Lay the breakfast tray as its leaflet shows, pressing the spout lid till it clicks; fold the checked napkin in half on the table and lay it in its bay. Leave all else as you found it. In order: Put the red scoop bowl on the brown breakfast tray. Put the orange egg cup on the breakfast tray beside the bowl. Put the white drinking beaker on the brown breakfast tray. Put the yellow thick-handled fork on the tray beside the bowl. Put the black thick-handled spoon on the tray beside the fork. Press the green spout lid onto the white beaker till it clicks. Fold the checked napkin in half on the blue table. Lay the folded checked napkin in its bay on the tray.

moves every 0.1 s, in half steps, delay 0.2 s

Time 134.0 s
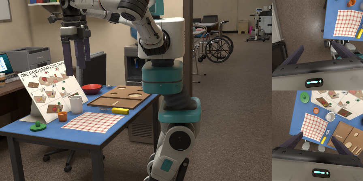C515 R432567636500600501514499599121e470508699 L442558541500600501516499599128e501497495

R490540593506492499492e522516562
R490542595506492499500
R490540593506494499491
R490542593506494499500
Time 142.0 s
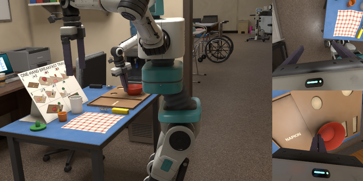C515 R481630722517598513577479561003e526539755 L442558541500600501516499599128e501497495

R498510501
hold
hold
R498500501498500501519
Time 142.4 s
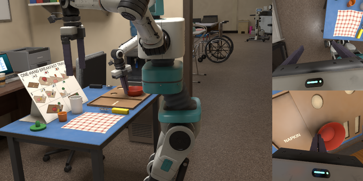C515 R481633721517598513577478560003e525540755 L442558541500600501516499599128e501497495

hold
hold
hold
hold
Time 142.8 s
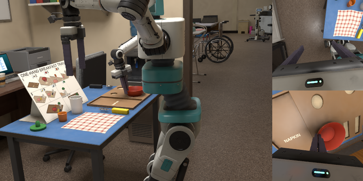C515 R481633721518598512577478560003e525540755 L442558541500600501516499599128e501497495

hold
R502498499
R497480497
R491456493e498484501
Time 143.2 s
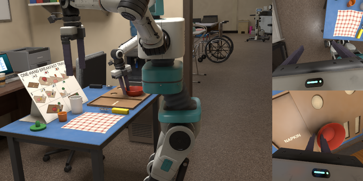C515 R481633721517598512577479561022e525540755 L442558541500600501516499599128e501497495

R486432487501498502500e494476502
R481418480501496502503
R468420466502492504500
R456434453502488506508
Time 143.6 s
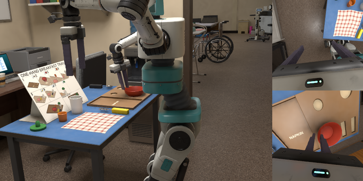C515 R479622719516598513576480561022e525536755 L442558541500600501516499599128e501497495

R442458440503484507500
R433480429504482509506
R429494424505480511500
R429500424503480512505e412488452
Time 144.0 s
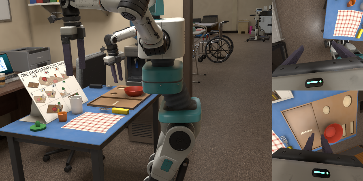C515 R468609708509598516571482568036e515532752 L442558541500600501516499599128e501497496

R429500424501480513500
R427500425501478513506
R426500423501478513500
R428500422501480513505
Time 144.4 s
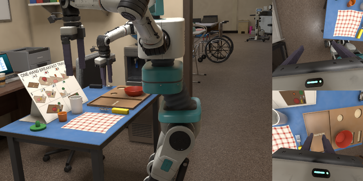C515 R452609691498598520561485578047e495530742 L442558541500600500516500599128e501497496

R429500424499480513500e443498437
R428500422499478513506e450496439
R428500422499478513500e454502437
R428498422499480513506e462502440
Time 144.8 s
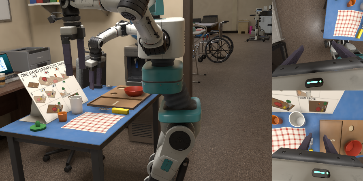C515 R436609674487597519549490587058e480530729 L442558541500600500516500599128e501497495

R428498422497480514500e465504439
R428498422497478514505e471504441
R428498422497478512500
R428500422497478512506
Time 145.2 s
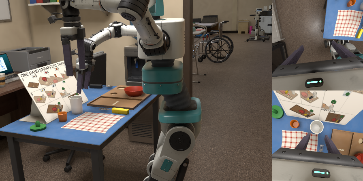C515 R420609657475596516535494593069e471531714 L442558541500600501516499599128e501497496

R428506422497478512500
R431516425497480512500
R446540438498482512500
R460560456498488510500e493532457
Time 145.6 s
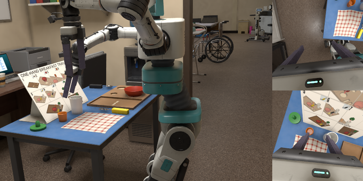C515 R404610640465593509520498598075e465533700 L442558541500600501516499599128e501497496

R477560477498494505500e499528477
R490546491499496503500
R497528499
hold
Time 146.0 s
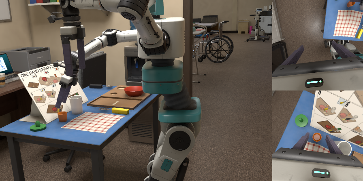C515 R396621631460592505512499599075e463540689 L442558541500600501516499599128e501497495

hold
hold
hold
hold
R498520501
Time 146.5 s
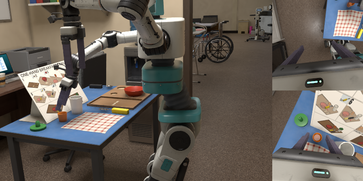C515 R396623631460591505511500599075e463542689 L442558541500600501516499599128e501497495

R496540502
R496552502
R499552503
R500542500
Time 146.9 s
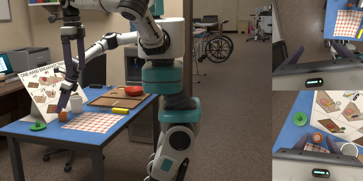C515 R396629631460591505511500599075e463545688 L442558541500600501516499599128e501497495

R500530500
R500516500
hold
hold
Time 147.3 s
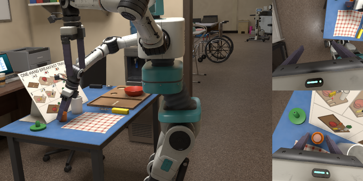C515 R396637632460591505511500599075e464550686 L442558541500600501516499599128e501497495

R502500499500500500465
hold
hold
hold
hold
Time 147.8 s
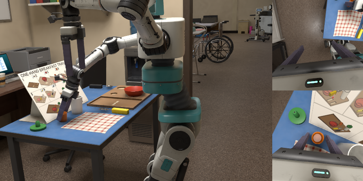C515 R396637632460591505511500599075e464551686 L442558541500600501516499599128e501497495

hold
R500498500
R500490500
R500478500
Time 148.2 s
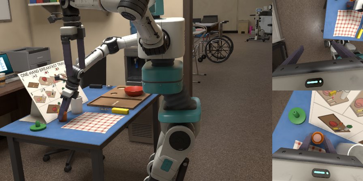C515 R396637632460591505511500599049e464551686 L442558541500600501516499599128e501497495

R500470500e496478506
R500468500e495476504
R498472501
R500478500
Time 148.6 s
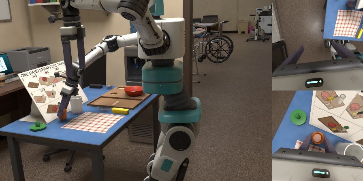C515 R396632632459591505511500599049e464548687 L442558541500600501516499599128e501497495

R500488500
hold
hold
R503480507
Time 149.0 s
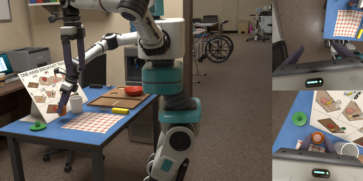C515 R396628632460591505511500599049e463545688 L442558541500600501516499599128e501497496

R508454514
R512428523
R516416532e507448547
R523416544e514444559
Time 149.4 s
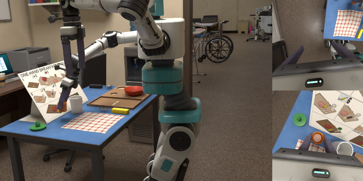C515 R397621634459591505511500599049e463543691 L442558541500600501516499599128e501497496

R532428560e522454571
R539450577e531466583
R543472586e540474589
R547490591
